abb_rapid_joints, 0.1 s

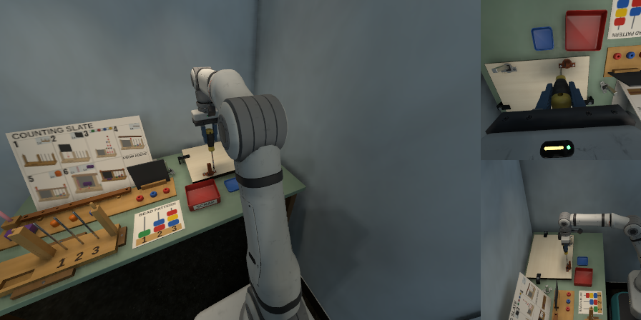R joints 3 18 74 0 87 -4, 594 -25 203, 1 0 -100, -2 100 0, 31. Torso joints 227. Base. Camera 3 113 515, 74 -34 -58, -42 -91 0
MoveAbsJ [2.7,18.3,74.2,0.1,87.1,-4.0], vmax, fine, tool0;
g_MoveTo 31.4;
Set_torso [226.8];
Set_base [0.0,0.0,0.0];

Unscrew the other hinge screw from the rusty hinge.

MoveAbsJ [2.7,18.2,74.5,0.0,86.9,24.9], vmax, fine, tool0;
g_MoveTo 0.5;
Set_base [0.1,0.0,0.0];
